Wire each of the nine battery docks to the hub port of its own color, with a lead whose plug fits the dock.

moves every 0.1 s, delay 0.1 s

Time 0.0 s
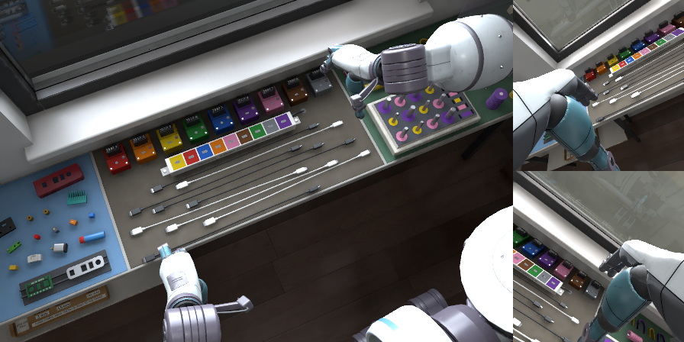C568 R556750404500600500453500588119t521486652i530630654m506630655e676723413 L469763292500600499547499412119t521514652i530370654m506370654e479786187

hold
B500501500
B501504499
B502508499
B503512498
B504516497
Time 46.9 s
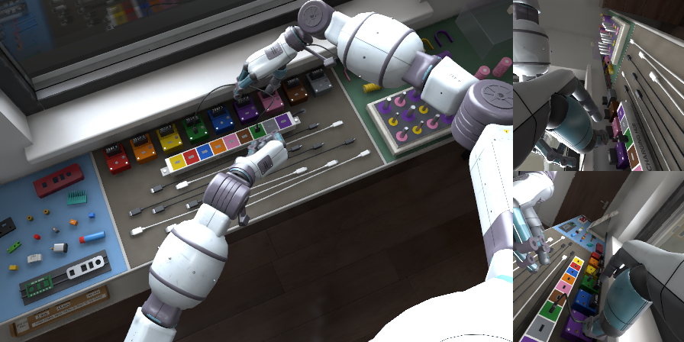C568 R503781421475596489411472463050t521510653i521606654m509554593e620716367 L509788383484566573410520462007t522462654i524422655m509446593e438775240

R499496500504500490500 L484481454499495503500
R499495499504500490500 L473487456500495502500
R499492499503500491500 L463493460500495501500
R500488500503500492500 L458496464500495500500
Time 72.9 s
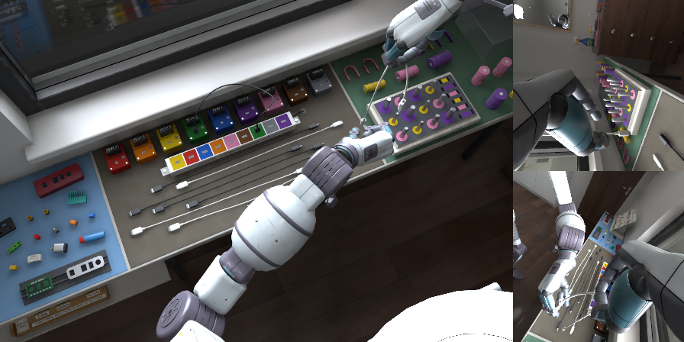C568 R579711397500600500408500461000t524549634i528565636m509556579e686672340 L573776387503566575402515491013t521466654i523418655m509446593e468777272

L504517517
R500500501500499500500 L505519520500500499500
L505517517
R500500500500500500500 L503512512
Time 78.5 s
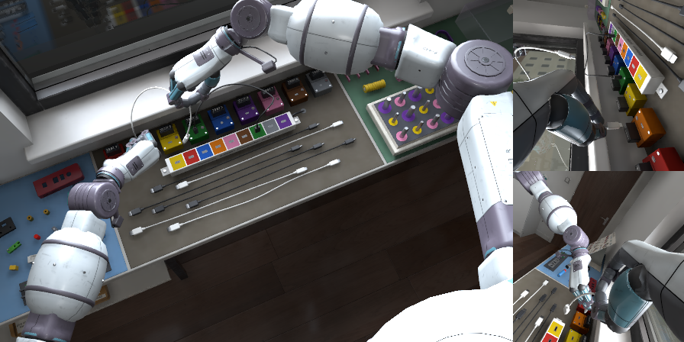C568 R463746392471594485415467459000t524549634i528565636m509556579e604696374 L427792387472561574412514455000t521451654i524431656m509445582e404742227

R493502499500500501500 L500512500
hold
hold
hold
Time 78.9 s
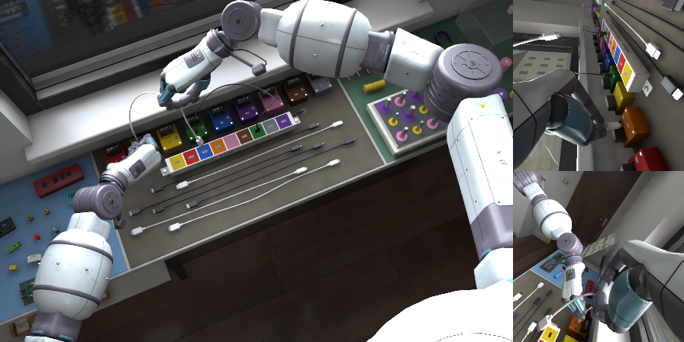C568 R459747392469594485416466459000t524549634i528565636m509556579e600697373 L427798388472561574412513455000t521451654i524431656m509445582e406745228

hold
hold
hold
hold
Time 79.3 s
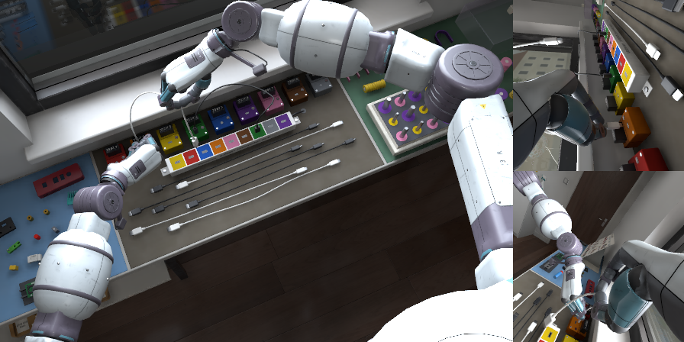C568 R459747392469594485416466459000t524549634i528565636m509556579e600697373 L427798388471561574412513455000t521451654i524431656m509445582e405745228

hold
hold
hold
hold
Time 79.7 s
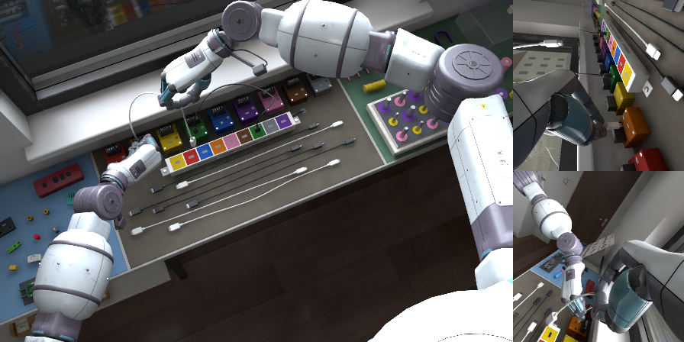C568 R459747392469594485416466459000t524549634i528565636m509556579e600697373 L427798388471561574412513455000t521451654i524431656m509445582e405745228

hold
hold
L500500500499501501500
L500501500499502501500
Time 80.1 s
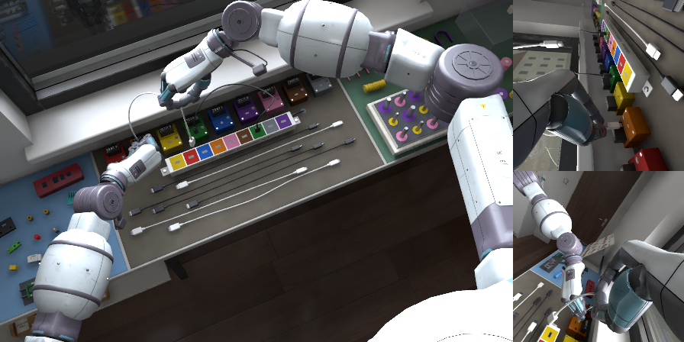C568 R459747392469594485416466459000t524549634i528565636m509556579e600697373 L427798388471561574412513455000t521451654i524431656m509445582e405745228

R500501500 L500501500498503501500
L500502499498503501500
L499500499498503501500
R500500500 L499501499498502501500
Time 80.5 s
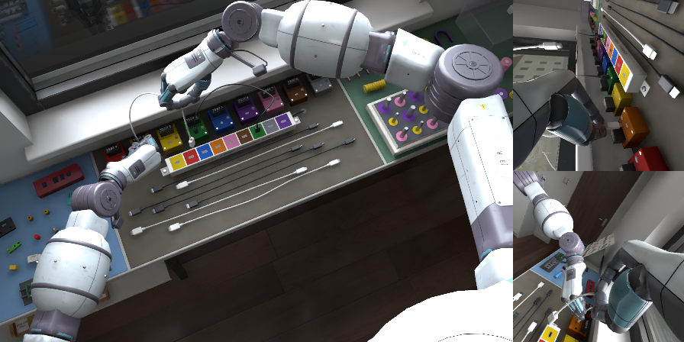C568 R459747392469594485416466459000t524549634i528565636m509556579e600698373 L427799388473562574410511458000t521451654i524431656m509445582e405745229

R500501500 L500501499498502501500
L500502499498502501500
R500502500 L500502500
R500502500 L500504501
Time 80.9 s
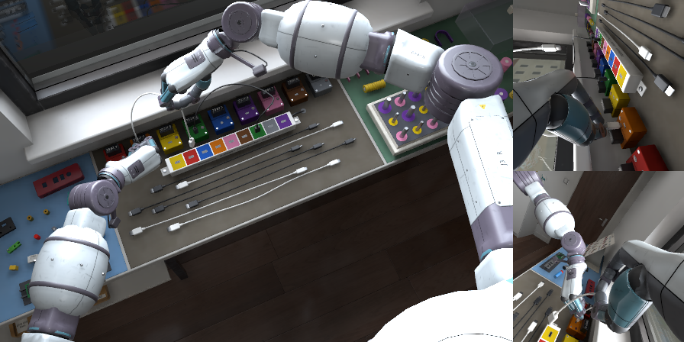C568 R459748392469594485416466459000t524549634i528565636m509556579e600698373 L427800387475564573408508461000t521451654i524431656m509445582e405744230

R500504500 L499506500
R500504500 L499507499
L498508499
L498510499
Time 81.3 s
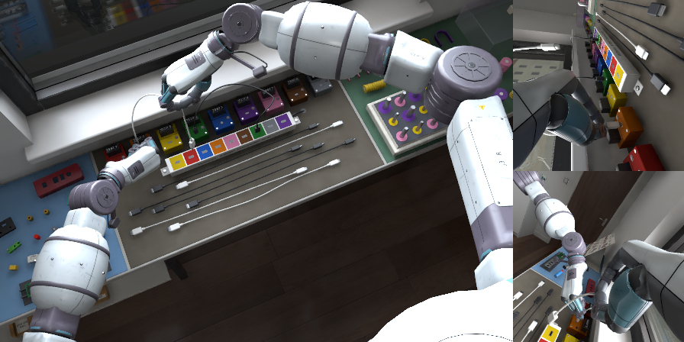C568 R459749392469594485416466459000t524549634i528565636m509556579e600699373 L427801387475564573408508461000t521451654i524431656m509445582e406745230

R499501501 L498511499t502491498i502510497m500500499
L498512499t504493499i502509498
L498514499
L497515499t505493498
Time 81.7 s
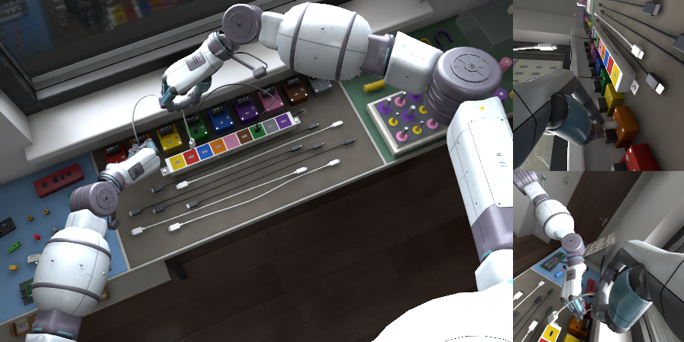C568 R459749392469594485416466459000t524549634i528565636m509556579e600699373 L427803387475563573408508461000t517450653i524431656m509445582e407746230

hold
L497512500
hold
hold
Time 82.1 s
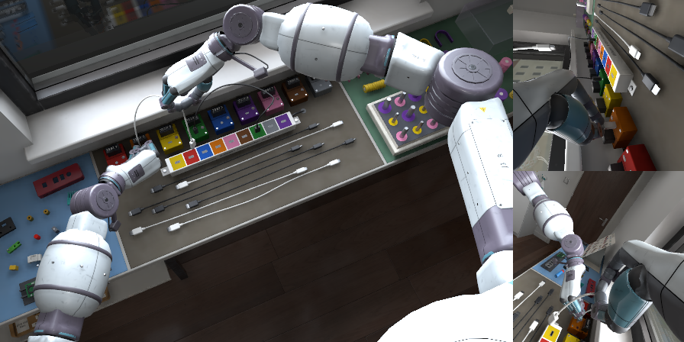C568 R460749391469594485416466459000t524549634i528565636m509556579e600699373 L427804386475563573408509461000t517449653i524430656m509445582e407747230

hold
hold
R498499503
R497499504
R496499504
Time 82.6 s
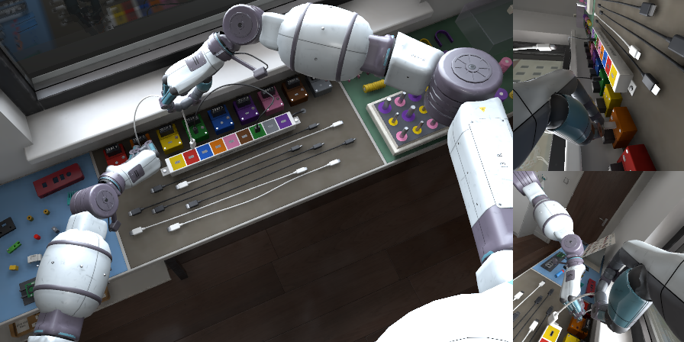C568 R460749391469594485416466459000t524549634i528565636m509556579e600699373 L427804386475563574408509461000t517449653i524430656m509445582e407747230

hold
hold
hold
L499506501i502511497m500500501
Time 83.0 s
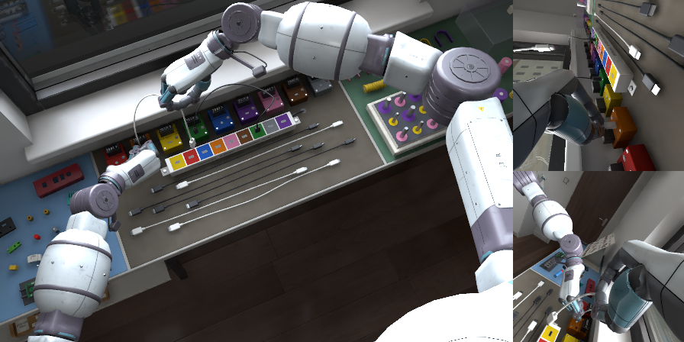C568 R459749392469594485416466459000t524549634i528565636m509556579e599699373 L427804386475563574408509461000t517449653i524430656m509445582e407747230

L500500500t505498500i501506498m500501503
L500499501t504508500i499495499m500501507
L499499500t504515500i498485500m500500508
Lt502516500i498487499m500500507
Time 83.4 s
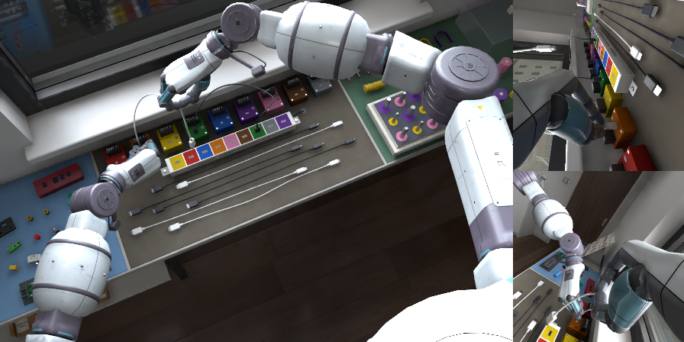C568 R459749392469594485416466459000t524549634i528565636m509556579e599699373 L427804387475564573408508461000t519451653i525430656m509446585e406746230

L501497498t501511500m500501504
L503493492t500504500i500498499m500500502e494491494
L506488484m500500501
L509481477
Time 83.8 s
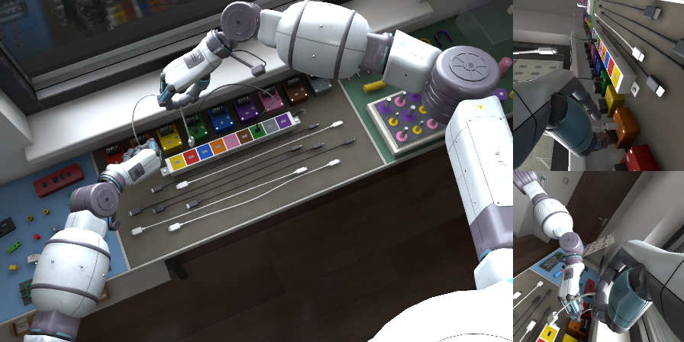C568 R459748392469594485416466459000t524549634i528565636m509556579e599699373 L427801385475564573408508461013t521466653i523418655m509446592e405744228

L512477471500500499500
R502502495500502500500 L514472467500500498500
R505503490500505500500e515494501 L516470464500500497500
R508504485500508500500 L518468464500500497500
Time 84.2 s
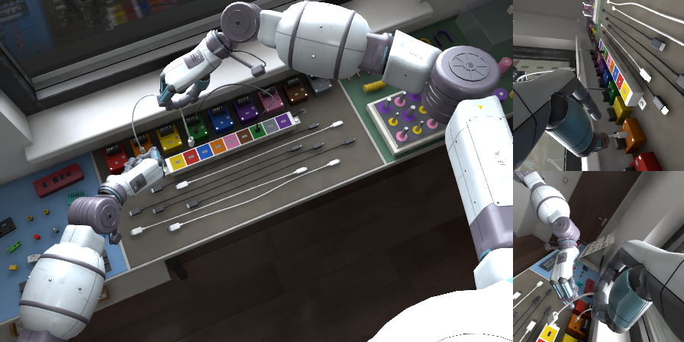C568 R459749392469594485415466460000t524549634i528565636m509556579e600698373 L432791374475564573409509460014t521466653i523418655m509446592e399737218

R510503481500511500500 L519469464499499497500
R511504478500512500500 L522470465500499497500
R511504476500513500500 L526471466500500497500
R511503475500513500500e521466501 L530474468
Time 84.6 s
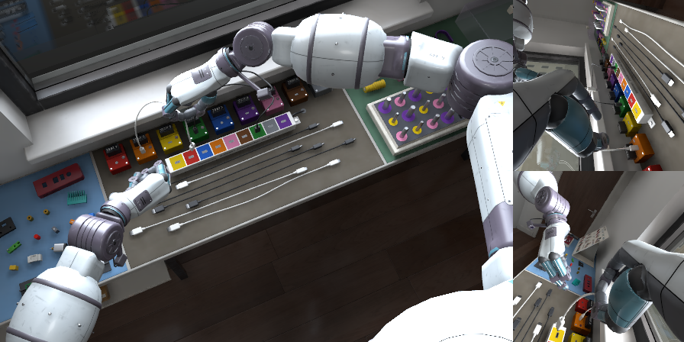C568 R462750386468594490411466471000t524549634i528565636m509556579e611693374 L439779360476565572410512459014t521466653i523418655m509446592e395727204

R510503476500512500500e514457501 L532477472500500498500
R509503481500510500500e506460501 L528485479
R506503486499507500500 L523491486
R502503489500507500500e489456499 L520494490
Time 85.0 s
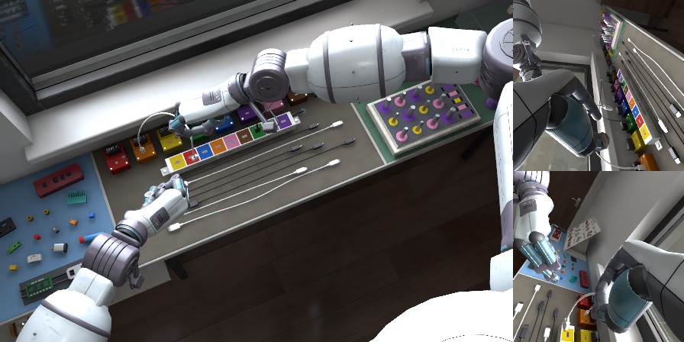C568 R467751375466594497407466489000t524549634i528565636m509556579e617677374 L453767346478565572410515459014t521466653i523418655m509446592e395725195

R502502490500506500500e478438495 L519492491500500499500
R502502482498502500500e488467497 L518495491
R501503479e512527502 L516497492
R504505490499503499500e529568504 L515500494
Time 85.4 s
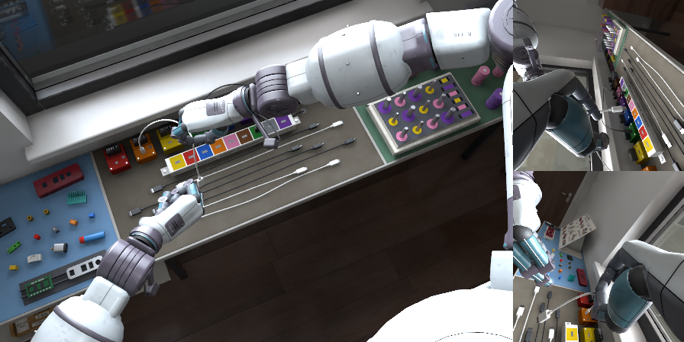C568 R468751370465594499406465496000t524549634i528565636m509556579e612659373 L461763342478565573410516459014t521466653i523418655m509446592e397727194

R509498506501506500500e533565498 L515495498
R509499506501505500500e521540496 L515497498
R504501498500504500500e511521497 L514498495
R501502493500504500500e506515498 L513499493
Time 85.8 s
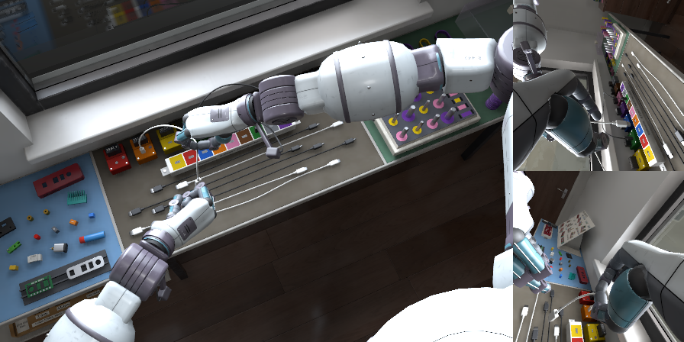C568 R471752369466594501406466501000t524549634i528565636m509556579e624682373 L468763341478566572410516459014t521466653i523418655m509446592e398731194

R501502491500504500500 L515497493
R503502492500504500500 L518496494
L513498497
L506500499
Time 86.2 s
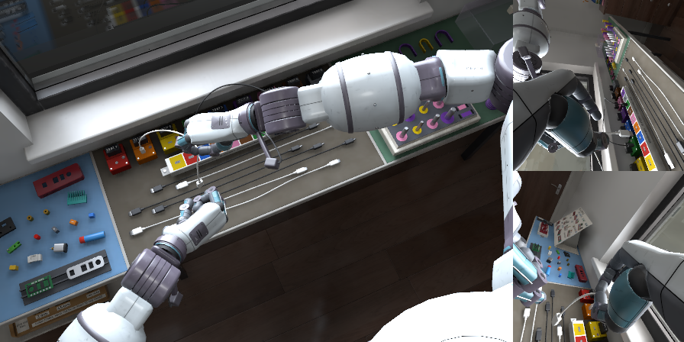C568 R471753365466594503406466507000t524549634i528565636m509556579e626689372 L474761337479566572410516459014t521466653i523418655m509446592e401736194

R500500500
hold
L499500500
hold
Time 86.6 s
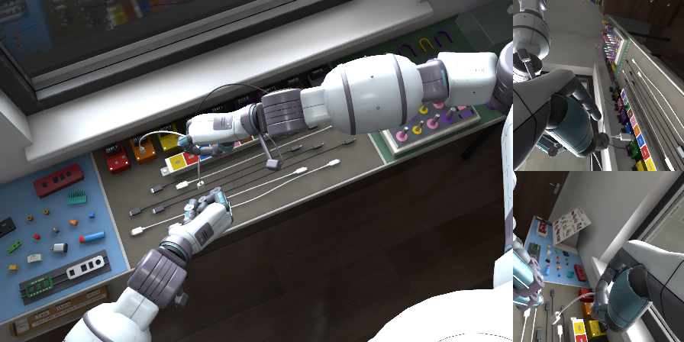C568 R472753365466594503406466508000t524549634i528565636m509556579e627689372 L475761337478566572410516459014t521466653i523418655m509446592e401737195

R501500500
R502501498
hold
hold
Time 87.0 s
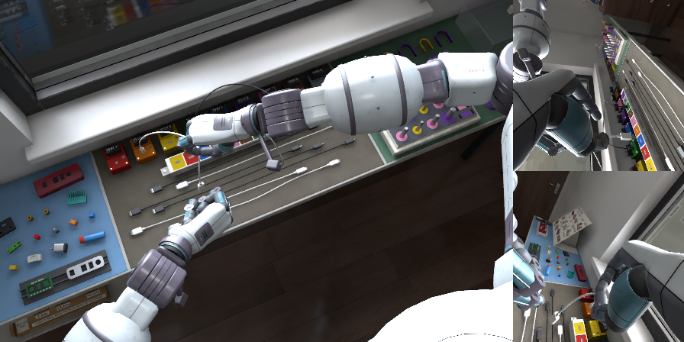C568 R472753365466594503406466507000t524549634i528565636m509556579e627690372 L475761337478566572410516459014t521466653i523418655m509446592e401737195

hold
hold
hold
hold
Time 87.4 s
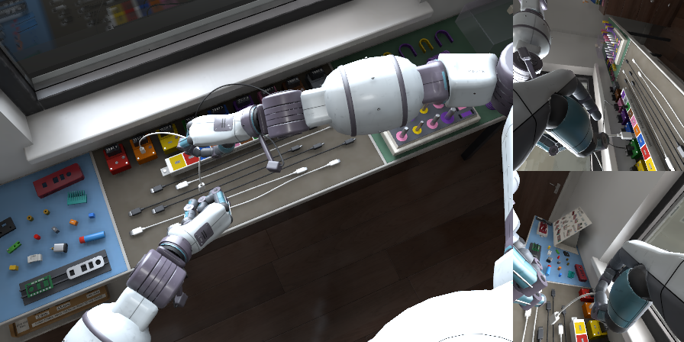C568 R472753365466594503406466507000t524549634i528565636m509556579e627690372 L475761337478566572410516459014t521466653i523418655m509446592e401737195

L500506505499497501500
L501512511498494502500
L501518517497491503500
L501519519497489504500
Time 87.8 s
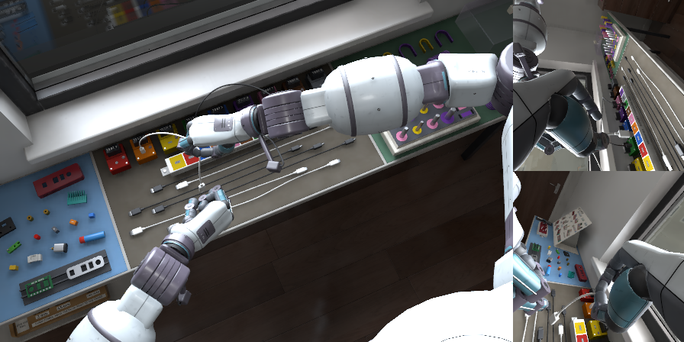C568 R472753364466594503406466507000t524549634i528565636m509556579e627690372 L475764339475566570412514455014t521466653i523418655m509446592e404742197

L501517517498490503500
L501512512498493503500
L501506506499496502500
hold
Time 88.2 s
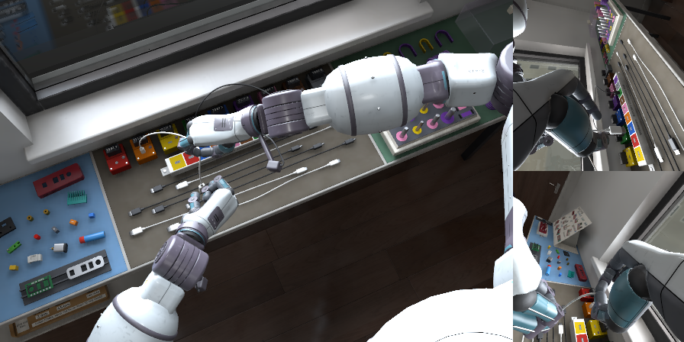C568 R472753365466594503406466508000t524549634i528565636m509556579e627690372 L475771346463567564418508443014t521466653i523418655m509446593e414757205

hold
hold
L497504505t500499500i500501500
L495507511t500495500i500504500
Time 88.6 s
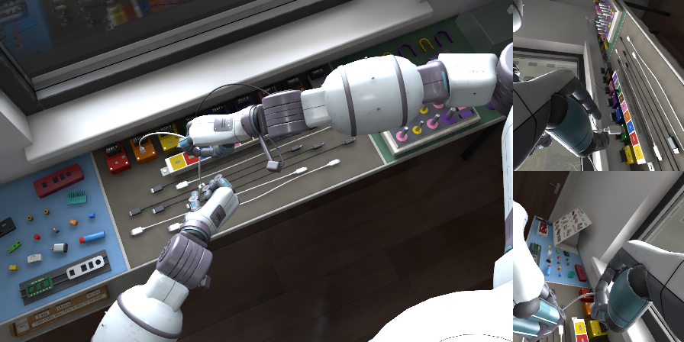C568 R472753365466594503406466507000t524549634i528565636m509556579e627690372 L475771346461567563419508442014t521466653i523418655m509446592e415758206

L494506511500500499500
L495504508t500496500i500504500
L496502505t500496500i501504500
L499501503i501504500
